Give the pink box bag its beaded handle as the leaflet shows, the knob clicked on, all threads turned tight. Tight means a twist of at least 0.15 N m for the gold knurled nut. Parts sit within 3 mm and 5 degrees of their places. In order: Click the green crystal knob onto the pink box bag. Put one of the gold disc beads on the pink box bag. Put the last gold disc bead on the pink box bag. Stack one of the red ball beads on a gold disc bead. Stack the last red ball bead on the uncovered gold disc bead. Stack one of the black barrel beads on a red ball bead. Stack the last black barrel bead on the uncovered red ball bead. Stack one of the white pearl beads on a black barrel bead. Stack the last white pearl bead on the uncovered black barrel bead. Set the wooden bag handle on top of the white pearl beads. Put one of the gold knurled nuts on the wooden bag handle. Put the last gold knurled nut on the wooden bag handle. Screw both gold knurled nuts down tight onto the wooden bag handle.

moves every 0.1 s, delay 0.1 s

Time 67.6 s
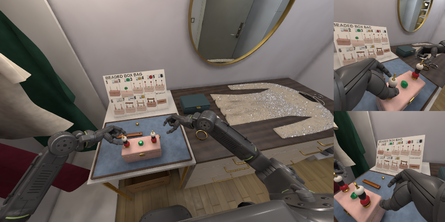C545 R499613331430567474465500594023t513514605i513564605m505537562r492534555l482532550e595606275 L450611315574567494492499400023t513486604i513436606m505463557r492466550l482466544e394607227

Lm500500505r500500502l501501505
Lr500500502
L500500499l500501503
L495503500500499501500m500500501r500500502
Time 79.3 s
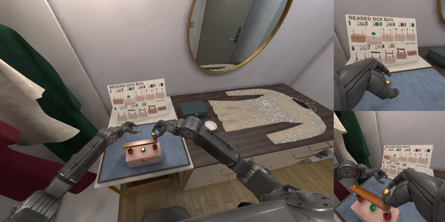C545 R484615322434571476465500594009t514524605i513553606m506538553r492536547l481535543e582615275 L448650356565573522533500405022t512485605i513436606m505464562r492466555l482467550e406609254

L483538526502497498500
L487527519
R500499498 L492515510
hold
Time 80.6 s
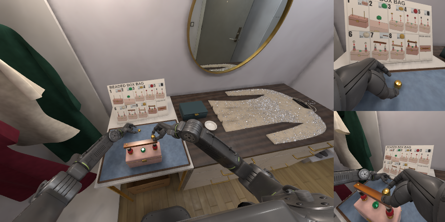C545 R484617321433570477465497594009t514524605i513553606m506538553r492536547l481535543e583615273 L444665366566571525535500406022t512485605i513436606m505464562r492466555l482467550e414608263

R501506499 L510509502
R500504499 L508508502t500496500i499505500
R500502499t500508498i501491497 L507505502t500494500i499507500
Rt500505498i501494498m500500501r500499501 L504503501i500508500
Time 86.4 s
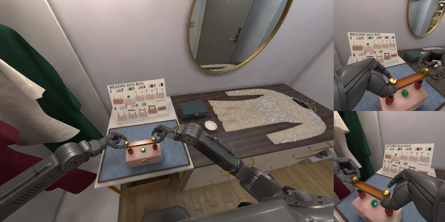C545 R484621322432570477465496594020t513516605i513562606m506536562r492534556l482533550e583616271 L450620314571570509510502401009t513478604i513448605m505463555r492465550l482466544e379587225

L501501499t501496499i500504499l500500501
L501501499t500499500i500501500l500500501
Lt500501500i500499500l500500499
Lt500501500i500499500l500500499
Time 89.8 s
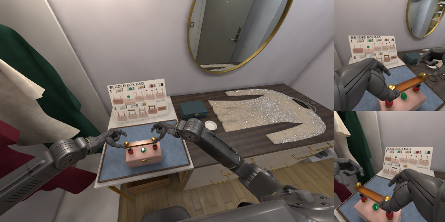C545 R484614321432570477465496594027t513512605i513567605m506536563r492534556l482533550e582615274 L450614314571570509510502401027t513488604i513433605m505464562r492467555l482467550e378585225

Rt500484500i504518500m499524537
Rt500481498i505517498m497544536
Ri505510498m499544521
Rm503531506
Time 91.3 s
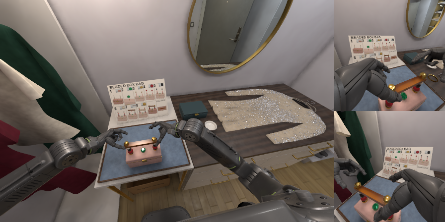C545 R484614321432570477465496594081t512490603i520587605m506590605r492534556l482533550e582615274 L450614314571570509510502401058t513503605i516418606m504447597r492467555l482467550e378585225

Lm501465509
Lm501484499
hold
Lm500497499
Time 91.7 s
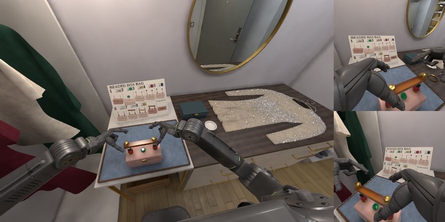C545 R484614321432570477465496594081t512490603i520587605m506590605r492534556l482533550e582615274 L450614314571570509510502401080t512510603i519411604m506412605r492467555l482467550e378585225

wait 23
Rt500502501i500499500m500499500 Lt500498501i500501500m500501500
R500499499498499499500t500511501i500494500m500493500 L501499499499500500500t500490501i500506501m500507500
R500499499497497498500t500517501i500489500m500488500 Lt500488501i500511500m500512500
R500499500498492496500m500488500 L501499499498500501500t500489500i501509499m500512500
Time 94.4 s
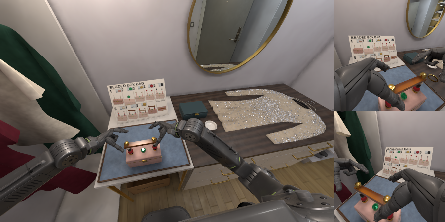C545 R484614321433570476464498593075t512497605i519582606m506585605r492534556l482533550e582614275 L450614314571570508510502401077t512506604i519418606m505415605r492467555l482467550e378585226

R500499501501486495500t500511500i500490500m500488500 L501500499498501502500m500512500
R500499501503481494500i500488500m500488500 L502499499498501504500t500496498i500507499m500512500
R499499500504479493500t500506500i500489500m500488500 L502499500499502507500t500496498i500512500m500512500
R499498500505478493500t500505500i500496500m500495500 L502498499499502509500t500491500i500506500m500505500
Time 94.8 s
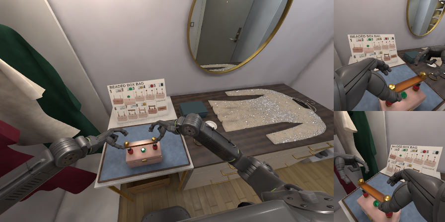C545 R484614321442574466449500586046t512510605i520568606m506569605r492534556l482533550e582610282 L450614314569572506509500400053t513495604i520428605m505431605r492467555l482467550e378585227

R499498499505478493500i500497500m500496500 L502499499500502510500t500494500i500505500m500504500
R499498500506478494500t500499500i500499500m500499500 L502499498500502511500t500495500i500503500
R499499499506478494500t501504499i500496499m500496499r500500499 L502498499500502511500t500496500
R499498499506478495500t500502500i500499500m500499500r499500500e491484521 L503498499499502511500t500498500i500501500m500501500
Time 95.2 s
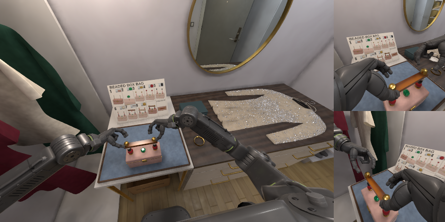C545 R484614321458581458429500570038t512513604i519564605m506564605r492534556l482533550e580605289 L450614314560580504507500400039t513488604i520436605m505436605r492467555l482467550e379586230

R498498499506478495500t500503500i500498500m500499500e495478524 L503498499499502511500t500494500i500503500m500503500r500500499l500500499
R499498499507478495500t500500501i500501500e498472526 L503499499499502511500t500499500i500500501m500501500r500499500l500501500
R499499499507478496500e497473524 L502499499500502511500t500495500i500503500m500502500r500500499l500500499
R499499499508478496500t500499500e496474522 L502498499500502511500t500501500i500499500m500498500r500500501l500500501
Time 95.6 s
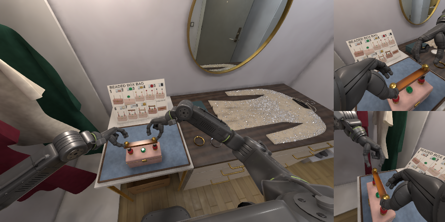C545 R484614321475586456413500549034t513516605i519562605m506563605r491534556l482533550e579597297 L451614314549587502504500400033t513484604i520437606m505438605r492466555l482467550e380587234

R499499499508479497500e493478519 L502498498500502511500
R499498498508479497500e493477518 L502499498500502511500
R499498498508478498500e493476517 L503499499500502510500
R499498498508478499500e492475517 L503499499500502511500
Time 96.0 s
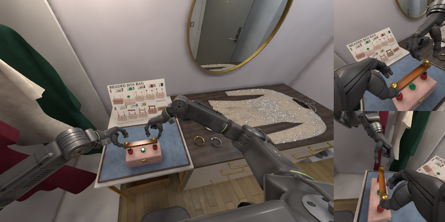C545 R484614321489591459403500525035t513515605i520563605m506563605r491534556l482533550e577589304 L451614314538593501502500400035t512485604i520437605m505437605r492466556l482467551e381588238

R500499498508478499500e491477515 L503498499500502511500l500500499
R500499498508479499500e491479513 L503498499500502511500
R500499498509478500500e490480512 L502499499500502511500e503496516
R499499497509478501500e491478512 L502499499500502510500
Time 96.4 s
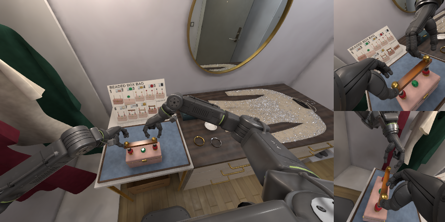C545 R484614321500594467400500499035t513515605i520563605m506563605r491534556l482533550e574581308 L451614314526597500500500400035t512485604i520437605m505436605r492466556l482467550e383588243

R500499498508478501500e491478512 L502499499500502510500e501493515
R500499498508479501500 L502499498500502509500
R500499498508479502500e489485508 L502499498500502508500e502493513
R500499497508478503500e490486507 L502501499500502507500
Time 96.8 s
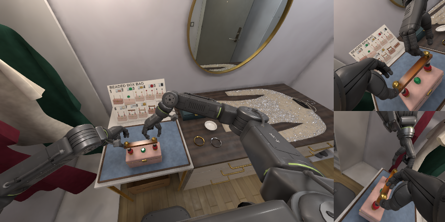C545 R483614321506597478404500473035t513515605i520563605m506563605r491534556l482533550e571575312 L451614314514599500497500400035t512485604i520437605m505436605r492466556l482467550e384586247

R501498497508478503500e491483507 L502502499e500493508
R501499497507478503500e491484506 L502507499e499495504
R500500497507480504500e491485506 L501510499500500501500e498495501
R500505498505484503500 L501513499e498497500
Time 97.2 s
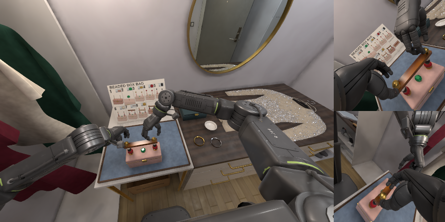C545 R483614320507599488414500449035t513515605i520563605m506563605r491534556l482533550e568570314 L451615314509600499496500400035t512485604i520437605m505436605r492466556l482467550e383584249

R501510499504489502500e495495502 L500513499e499498500
R501516499e496502501 L501510499e499499499
R501517499e497503500 L500507499
R501513498 L501504499
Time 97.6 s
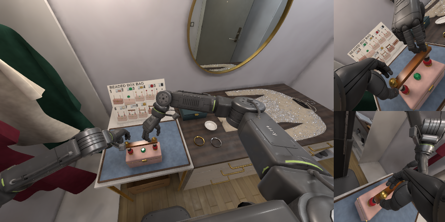C545 R483618321506600493421500439035t513515605i520563605m506563605r491534556l482533550e567569314 L451620314509600499496500400035t512485604i520437605m505436605r492466556l482467550e383584249

hold
R501502499500500501500
R501500499
hold
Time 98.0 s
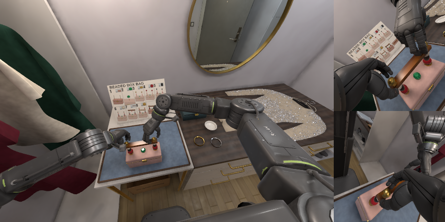C545 R483620320505600493421500439035t513515605i520563605m506563605r491534556l482533550e567570314 L451620314509600499496500400035t512485604i520437605m505436605r492466556l482467550e383584248

R501499499500500500500
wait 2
R501499499t500506500i500495500m500495500 L500499499t500495500i500506500m500505500
R501499500t500511500i500490500m500490500 L499499500t500489500i500511500m500511500
Rt500505499i500499500m500499500r500500499 Lt500496500i500502500m500502500r500500499
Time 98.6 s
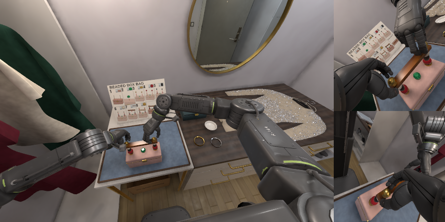C545 R483620320505600493421500439025t513520605i520558605m506558605r491534556l482533550e567570314 L451620314509600499496500400026t513480604i520442606m505441605r492466556l482467550e383584248

Rt500501500i500499500m500499500r501500500 Li500502500m500501500
R501499499t500503500i500496500m500496500 Lt500501500i500503500m500504500
Rt500503500i500497500m500497500 Lt500496499i500504499m500504499
Rt500501500 Lt501491498i499505498m500505498r500500498l500500498
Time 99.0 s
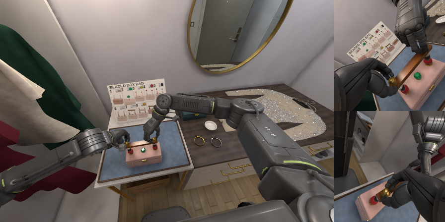C545 R484620321505600493421500439018t513524604i520555605m506554605r492534555l482533550e567570314 L451620314509600499496500400020t512478604i520446605m505446605r492466555l482467550e383584248

R501500499500501500500t500501500i500499500m500499500 L501499498501501500500t500496500i500501500m500501500r500500501l500500501
R501500499500509500500t500506498i500497499m500497499r500500499 L501499499501507500500t500498500i500501500r500500501l500500501
R501500499500519500500t501510497i500494498m499495498r499500497l501500498 L501500499500516500500t501494499i500504500m500502500r500500499l501500499
R502500499500529500500t501511497m499495498 L501500500500525500500t501490497i499506498m500505498
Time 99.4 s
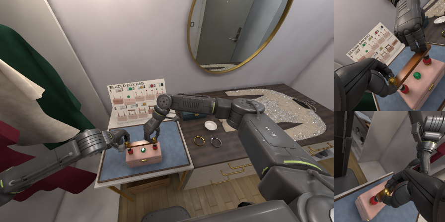C545 R484620321505600493416500446016t512525604i520554605m505553604r492534554l482533549e569570314 L451620314509600499489500401017t512476604i520447605m505447605r492466555l482467550e382583247

R502500499500536500500i499495499 L501500499500531500500r500500497
R502500499500538500500r500500498l501500498 L501500499500534500500t501489497i499507498m500504499l500500498
R501499499500538501500r500500498e521490495 L501499500500535500500r500500498
R501499498500536501500r500500498l500500498 L501499500500535500500t500491498r500500498l500500498
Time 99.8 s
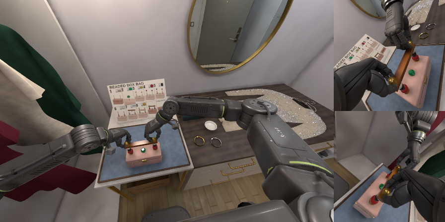C545 R484621321502600492401501486014t512526604i520553605m505552604r491534552l483533547e577568312 L451621314507600495453499412014t513475604i520447605m505448605r492467552l482467547e380579246

R501499499500534501500 L501499500501534500500r500500498l501499498
R501499498500533501500t502510497r500500498l500500498 L501499499501534499500
R501500499500532500500 L501500499500534499500t500490497r500500498l500500498
R501500498500533500500 L501500499500536500500
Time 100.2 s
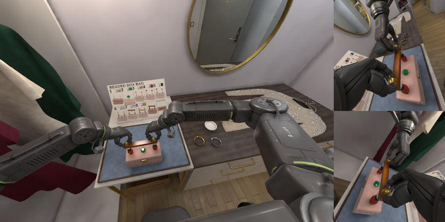C545 R484621321498600492403500525014t512526604i520554605m505552604r492534549l482533545e581566310 L451620314506600493422500438014t513475604i520447605m505449605r492467550l483466545e380577248

R501499499500535500500t503510497i499494498r500501498l500501499 L501500499500538500500
R500499499500537500500 L501499499500540500500t500492498r499499499l500499499
R500499499500538501500 L501499499500540500500e514501526
R500499499500535501500 L501499498500537500500r500499499e513495527
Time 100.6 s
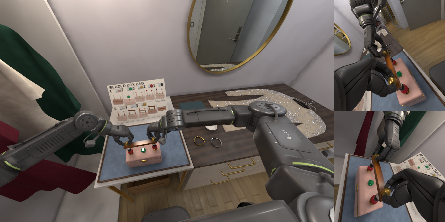C545 R484621321495600493422500562014t512526604i520553605m505552604r492535548l482534544e580570310 L451621314502600491402500479014t513475604i520447605m505448605r491466548l482466543e384578255

R500499499500529501500t501508498i499496499m500498499r500501499l500501499 L500499498501531500500t500494498i499505498m500503499e510488524
R500498499500519500500t500503500i500499500m500499500r500501500l500501500 L500499499501520500500t500498500i500501500m500501500
Rt500499500i500501500m500501500r500499500l500500501 L500498499t501500500i500499500m500499500r500500501e503489510
Ri500501500m500502500r500499500l500499501 Lt500501500i500499500m500499500
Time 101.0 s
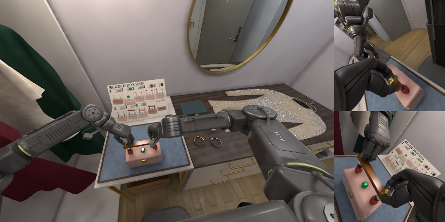C545 R484620321492600495441500581016t512524604i520554605m505553605r492535548l481535544e577574310 L451621314500600492400500507016t512476604i520446606m505448605r492466548l482466543e386575261

Rt501499500i500502500m500502500 Lt500502500i500498500m500498500
Rt501498500i500503500m500503500 Lt500502500i500498500m500497500
Rt501496500i500505500m500505500r500500501 Lt500505500i500494500m500493500r500501501l500501501
Rt500495500m500505500r500500503l500500501 Lr500500502
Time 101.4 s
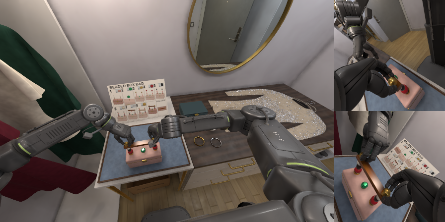C545 R484621321493600495441500581023t512522604i520558605m505556604r492534548l481534544e577574310 L451620314500600492400500507023t512479604i520443605m505444605r492466549l482466543e386574262

Ri500503500m500504501r500499503l501498503 Lr500500502l500501504
R501499499500499500500t500498500r500500505l501499504 L500500499500499500500r500499504
R501499499499493502500r500500504 L501499498503491500500r500500503
R502500499496485505500m501501500l500500502 L501499497506482500500r499500503
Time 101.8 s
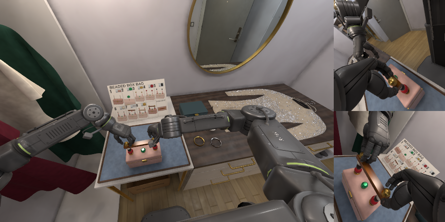C545 R484620321492600494440500580029t512518604i520560605m505560605r492534553l482533548e577574310 L451621314500600492400500505029t512482604i520439605m505440605r492466553l482467547e386574261

R502500499494477506500r500500502 L502499496509473501500l500500501
R502500500492472508500r500500502l500500502 L501499496510468502500r500500502l500500501
R502499500492470507500 L501499497510466503500l500500501
R501499502492470506500 L501499498508467502500l500500501
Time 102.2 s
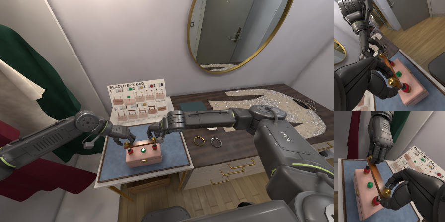C545 R484621320489598483419501558030t512518604i520561605m506561605r492534555l482533550e583571308 L451621314498600503405499470030t512482604i520439605m505440605r492466555l482467548e380572253

R500498502493471505500 L502499499506468501500l501500501
R500499502494472503500 L502499499504468501500
R499499501496471502500 L502499499502467501500l500500501
R499499499498468501500 L501499499500466500500l500500501
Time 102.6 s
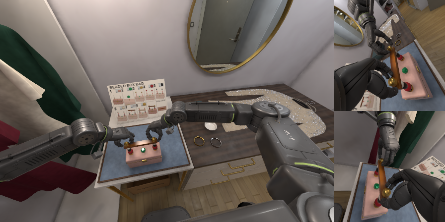C545 R484621321493596472404501528030t512518604i520561605m506561605r492534556l482533550e582569309 L451620314494600507423500437030t512482604i520439605m505440605r492466555l482467549e379573249

R498499498501462501500 L500499500499463497500
R498499497505457501500 L500499500497460495500e505510505
R499499497510453502500e471503509 L500499500496459492500
R499499496513452504500 L500500500496459490500
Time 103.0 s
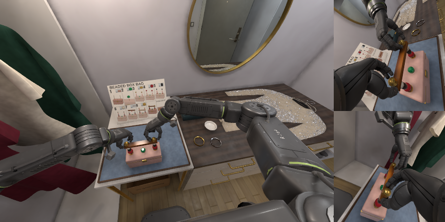C545 R484620321504597476402500481030t512518604i520561605m506561605r492534556l482533550e573571312 L451620314497600501458500409030t512482604i520439605m505440605r492466555l482467550e380576249

R500499496514457505500 L499500499497464490500
R501499496512465505500 L499500499498471491500
R502499497508479504500 L500499499499482494500
R502499498504490502500 L501499499500491497500
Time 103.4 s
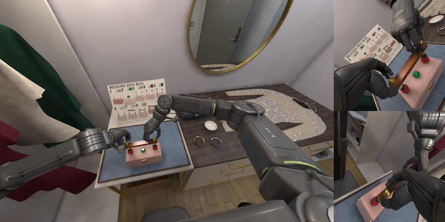C545 R484620320506600492420500441030t512518604i520561605m506561605r492534556l482533550e567571314 L451620314508600499494500400030t512482604i520439605m505440605r492466555l482467550e382579250

R501500499 L501499499
hold
hold
hold
Rt500502500i500498500m500497500 Lt500498500i500503500m500503500
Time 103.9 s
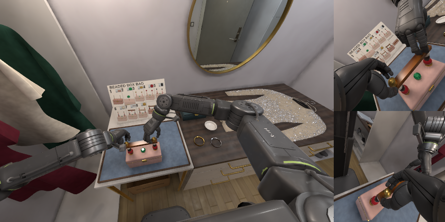C545 R484620320505600493421500439030t512518604i520561605m506561605r492534556l482533550e567572314 L451620314509600500496500400030t512482604i520439605m505440605r492466555l482467550e382580250

R500499500t500505500i500496500m500495500 L500500498t500496500i500506500m500505500
Ri500496500m500495500 Lt500496500m500505500
Rt500504500i500496500m500495500 Lt500496500i500505500m500505500
R500500499t500504500i500496500 L501500499t500496500
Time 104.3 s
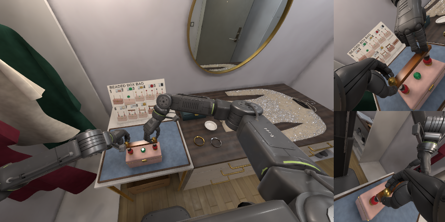C545 R484620321505600493421500439020t512523604i520556605m506555605r492534556l482533550e567572314 L451620314509600500496500400020t513478604i520445606m505445605r492466555l482467550e382580249

R500500499500501500500t500502500i500499500m500499500 L501500499500501500500t500501500m500501500
R501501499500509500500t501506498i500497499m499497498r500500498l501500499 L501500499500508500500t500497499i499503499m500502499r500500499l500500499
R501501499500518500500t501507498l501500498e515497497 L501500499500516500500t501492498i499505498m500504498r500500497l500500498
R502501498500529500500t500504499i500499500m500499500r500500497 L501500499500525500500t501489497i499506498m500505498l501500498
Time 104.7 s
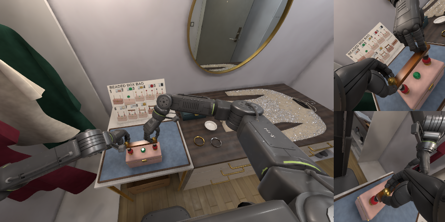C545 R484621321505600493416500446016t512525604i520554605m505553604r492534554l482533549e569571313 L451621314509600499488500401016t513476604i520447605m505448605r492466554l482467549e381579248

R502500498500535500500t501504499m500499500l500500498 L501500499500531500500l501500498
R502500498500538501500t501505499i499498500m500498500r500500498l500500498 L501500499500535500500t500492498r500500498l501500498
R501499499500538501500t502507499i499497499m500496499r500500498 L501500499500535500500t500495499m500502500r500500498l500500498
R501499499500536501500t502508498r500500498l501500498 L501499499501534500500t500493499m500503500r500500498l500500498
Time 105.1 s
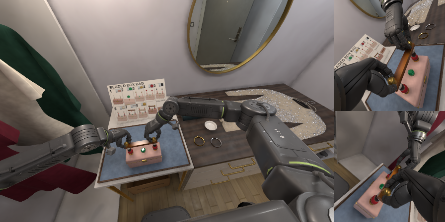C545 R484621321502600492401500485016t512525604i520554605m505553605r492534552l482533547e577569311 L451621314507600495452499412015t512475604i520447605m505448605r492466551l483467547e379575247

R501499499500535501500t502508498i499496499r500500498e512492497 L501499499501533499500t501492498i499506499m500504499r500500498l500500498
R501499498500533501500t501509497m500496498r500500498l500501498 L501500499500534499500t501491497i499507498r500500498
R501499498500533500500t501510497i499494498m500495498r500500498 L501500499500534500500r500500498l500499498e504496513
R501499498500534500500r500501498l500501498 L501500499500536500500t501491498i499506498r500499498
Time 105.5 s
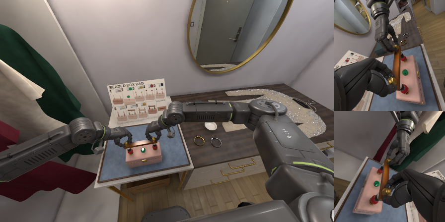C545 R484621321498600492403500525015t512526604i520554605m505553605r492534549l482534545e581568310 L451621314506600493422500438014t512475604i520447605m506448605r492466549l482467544e379573249

R501499499500535500500 L501500499500537500500
R501499499500537501500 L501500499500540500500
R500499499500537501500 L501500499500540500500
R500498499500534501500t503510498m500494498r499501499l500501499 L501500498500537500500i499507498r499499499l500499499
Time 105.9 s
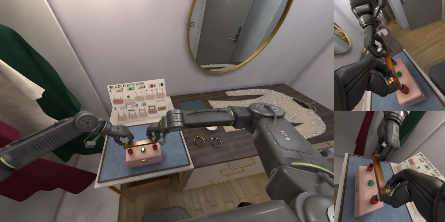C545 R484621321495600493422500563015t512526604i520554605m505553605r492534548l482534543e580572309 L451621314502600491402500478014t512475604i520447605m506448605r492465548l482466543e383574256

R500498499500529500500t502507498i499496499m500496499l500501500 L501500498500531500500t501494498i499505499e513498523
R500498499500519500500t501503500i500499500m500499500r500500501l500500501 L501499498500521500500t500498500i500502500m500501500r501500500l500500501
R500498499t499500500i500501500m500501500r501499501l500499500 Lt501500500i500499500m500499500r501501501l500501501
Rt500499500i500501500m500502500l500499500 L500498498t500501500i500498500m500498500
